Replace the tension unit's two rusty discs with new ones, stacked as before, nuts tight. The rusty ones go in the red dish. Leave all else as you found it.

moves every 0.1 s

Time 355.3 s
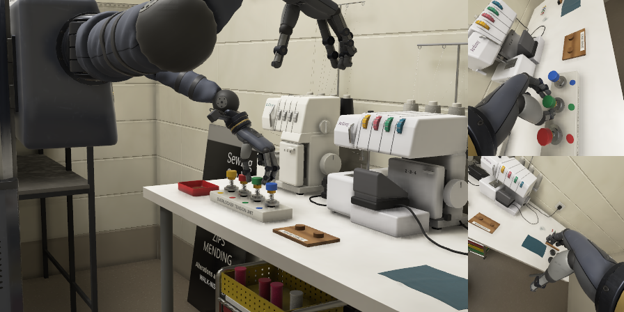C508 R532499511500600500590500543096t515488623i521606624m504606625r487607622l472604602e486491435 L515576653500600501409500541033t515477624i524430626m506429626r490459564l478461558e426493687

L499500500499477500500
L500500499499475500500r500501501
L500500500500472500500l501500500
L501499501500469500500
L501499501500465500500e508514498
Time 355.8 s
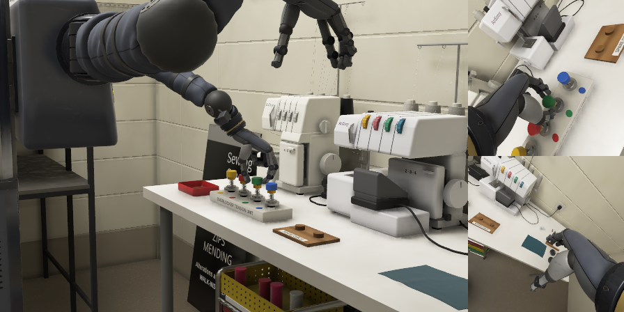C508 R532499511500600500590500544096t515488623i521606624m504606625r487607622l472604602e486491435 L515576653500600500400500494033t515477624i524430626m506429626r490460566l479461559e426493687

L501500500500457500500
L501500500500451500500e527510488
L501500500501449500500
L501500500501448500500
L500500500500448500500e536512477
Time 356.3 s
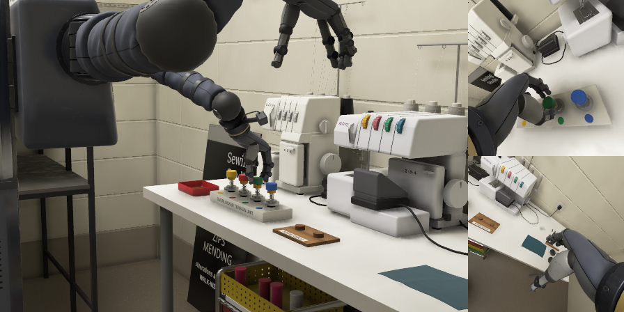C508 R532499511500600500590500543096t515488623i521606624m504606625r487607622l472604602e486491435 L515575653500600500434500425033t515477624i524430626m506429626r490460566l479461559e440499680

L499500500500448501500
L500500499500448501500e533513473
L500501499500451501500
L500501499500460501500
L499501499500471501500
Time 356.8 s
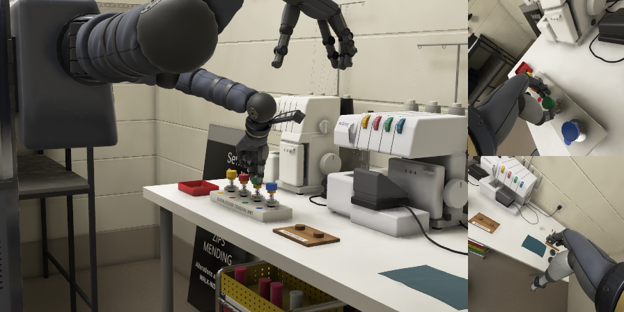C508 R532499511500600500590500543096t515488623i521606624m504606625r487607622l472604602e486491435 L515575653500600500526500403033t515478624i524430626m506429626r490460566l479461559e455507668

L499500500500485500500
hold
hold
Lt500498500i500503500m500503500
Lt500495500i500506500m500506500
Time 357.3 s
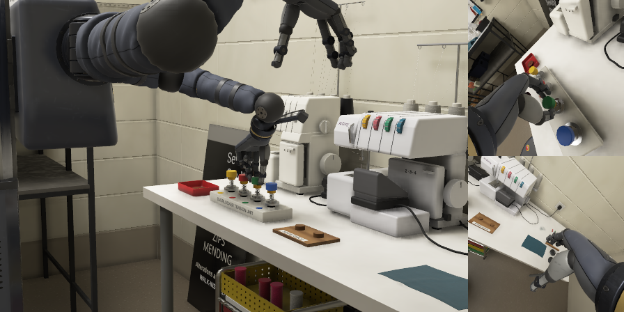C508 R532499511500600500590500544096t515488623i521606624m504606625r487607622l472604602e486491435 L515576653500600500539500408032t515477624i524430626m506430626r490460566l479461559e457508666

hold
Lt500499500
Lt501494499i499503499m500502499
Lt501487497i499506498m500505498r500500497l500500497
L500500500500501500500t501488497i499505498m500504498
L500499500500511500500t501487497m500505498r500500497e498492504
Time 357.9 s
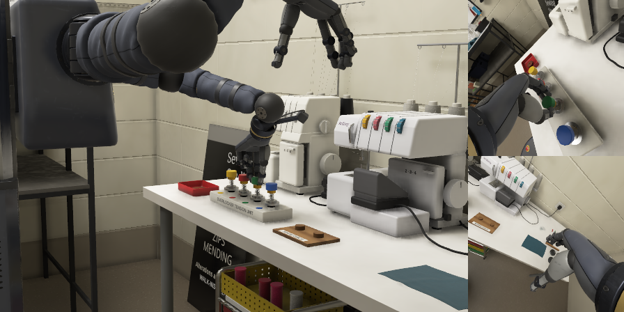C508 R532499511500600500590500543096t515488623i521606624m504606625r487607622l472604602e486491435 L515576653500600500536500407023t515473624i524436625m506436625r490460563l479461557e457508666

L500499501500523500500t501486496i499506498r500500497l501499498
L500499501500536500500i499507498m500505498r500500497l501499498
L500499501500546500500t501483495i499509498m500508497r500500497l500499498
L500499501500551500500t501481495i499510498r500500497l500500498e470485526
L500499501500552500500t502479494i498511497m500509497l500500498
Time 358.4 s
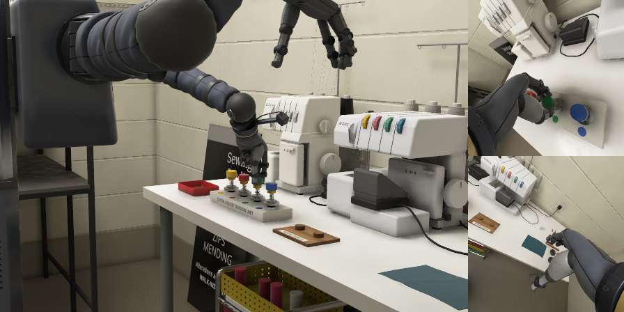C508 R532499511500600500590500543096t515488623i521606624m504606625r487607622l472604602e486491435 L515576653500600500461500408022t515473624i524436625m506436625r491460559l479460554e447502676

L500499501500552500500t501480494i498510497m500508497r500499498l500499498e465486524
L500499501500553499500t501484496i499508498m500506498l500499498
L500500501499553499500t500487496i499506498m500504498e464488519
L500500501499552500500t500490498i499505499m500503499r499499499l500499499
L500500501500545500500t499492498i499504499m500502499e482484507
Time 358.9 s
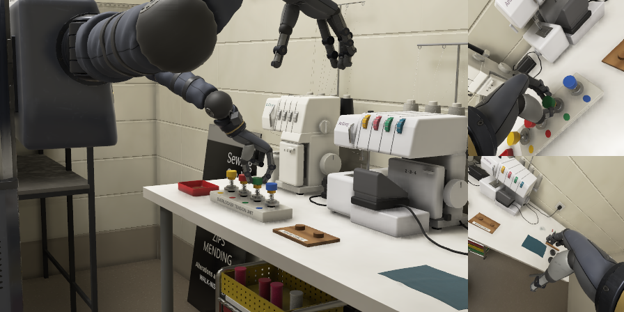C508 R532499511500600500590500544096t515488623i521606624m504606625r487607622l472604602e486491435 L515576653499600500404499470022t516473624i524436625m506436625r490459557l478458551e429495686

L500500501500536499500m500503499r499499499
L499500501499531500500t499493498r500498499e500480499
L499500501499528500500
L500500501500524500500t499492498i499506498m500505498
L501500502500521500500t500489497i499507498m500506498e501505500
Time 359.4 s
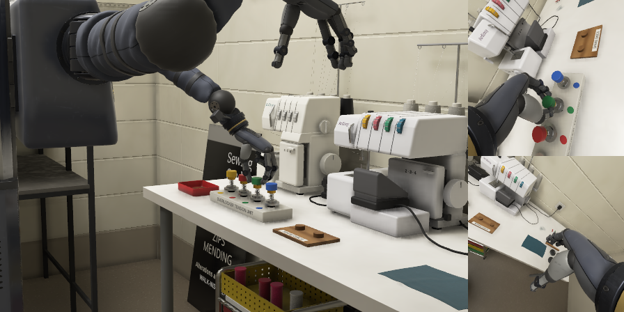C508 R532499511500600500590500543096t515488623i521606624m504606625r487607622l472604602e485491435 L515576653500600500404500527023t515473624i524435626m506435625r490457556l478458551e429485686

L501500501500521500500t500487497i499508498
L500499501500521500500t500485496i499508498m500506498e491530506
L500500501500523500500e493535503
L500500501499530500500t499487497e498540499
L500499501499537500500t499488497i499507498m499505498e507537494
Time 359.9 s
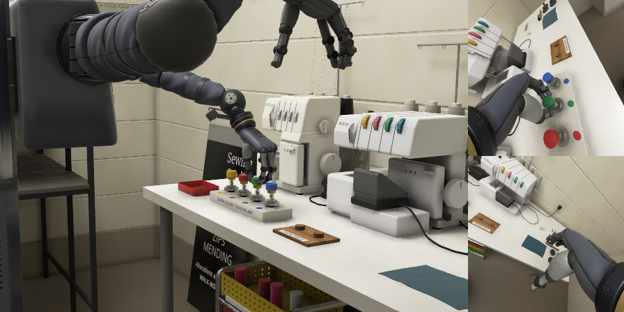C508 R532499511500600500590500544096t515488623i521606624m504606625r487607622l472604602e486491435 L515576653500600500430500571022t515472624i524435626m507436625r490457556l478458551e426501687

L500500501499543500500t499489497
L500500501500548500500t499491498i499506499
L500500501500551500500t499492498i499505499m500504499
L501500501500552501500t499493498i499506498e548503470
L501500501500552501500t498494498
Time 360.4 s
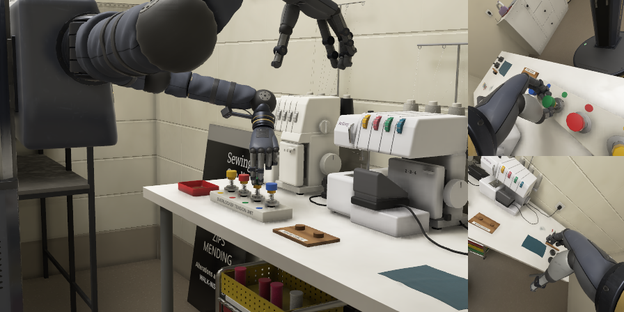C508 R532499511500600500590500544096t515488623i521606624m504606625r487607622l472604602e486491435 L515576653501600500513500599022t515472624i524434626m506435626r490457556l478458551e443510677

L500500501501552501500i499505499m500504499e548495462
L500500501501553500500t499493498i499507498m500505498
L500499501501553500500t500488497i499509498m500507497
L500499500501547501500t501487497i499510497
L500499501501538501500t501485496m500508497e519494478
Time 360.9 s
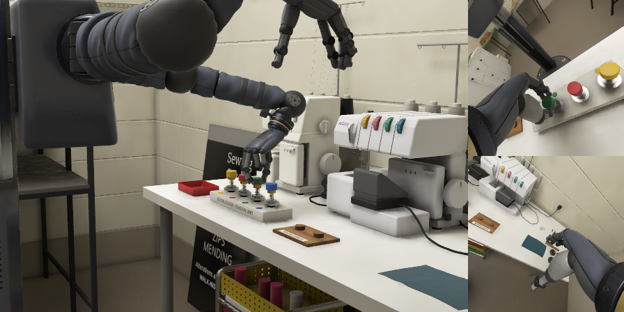C508 R532499511500600500590500543096t515488623i521606624m504606625r487607622l472604602e486491435 L515576653500600499586500551022t514472624i524436625m506436625r490457556l478458551e463508659

L500499501501525501500t501486496m500507497
L500499501501511500500t501487497i499508498
Lm500506498
hold
Lt502489497i498507498m500505498
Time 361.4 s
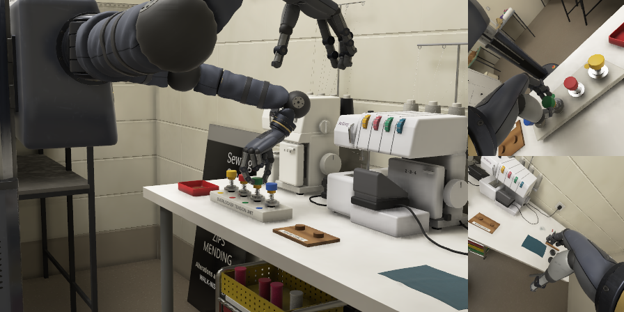C508 R532499511500600500590500544096t515488623i521606624m504606625r487607622l472604602e486491435 L515576653500600500593500536022t513472624i525436625m506435625r490457556l478458551e465507656

L500499501500498500500t501495499i499503499m500503499
L500500501500495500500t500501500i501500500m500500499
L500500500500487500500t500502500i501499500m500499500
L500500500500477500500t500503500i500497500m500498500
L500500500500466500500t501504500i500496500m500497500
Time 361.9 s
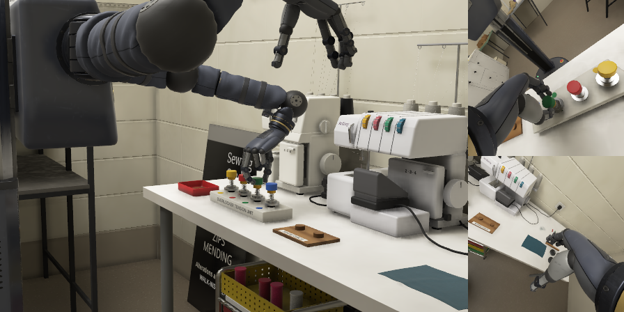C508 R532499511500600500590500544096t515488623i521606624m504606625r487607622l472604602e486491435 L515576653500600500585500553026t513475624i525434626m506433625r490457556l478458551e464508658

L500500501500456500500m500497500e478501527
L500500501500450500500t500501500i500498500
L499499500500448500500
L499499499499448499500i500498500m500499500r500500501l500500501e455499539
L499499499499449499500t501500500i499499500r500502504l500502503
